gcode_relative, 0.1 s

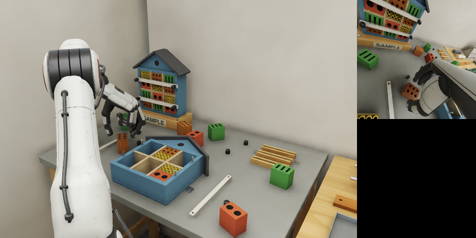R 476 545 900, -10 7 -99, 84 -53 -12, 61, tips 22 25 177, 33 107 178, 9 108 178, -14 57 94, -30 56 85. Base. Camera -73 -354 1384, 63 67 -39, 73 -69 -2

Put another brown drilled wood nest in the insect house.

G91 G1 X-0.2 Y-0.1 Z-7.1 A0.0 B0.0 C0.0 S53.4
M100 (index) 0.0 -1.9 0.0
M100 (middle) 0.0 -1.3 0.0
